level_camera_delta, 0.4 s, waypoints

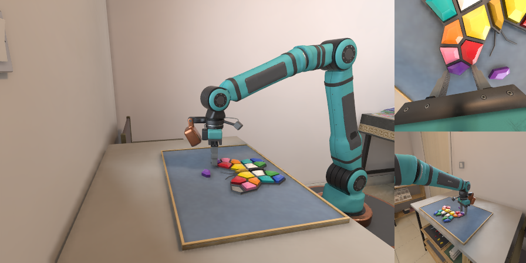R 62 325 822, 0 100 0, -3 0 -100, 51. Camera 355, 0 26 97, 100 0 0

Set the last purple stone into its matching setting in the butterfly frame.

R494477488500496500500
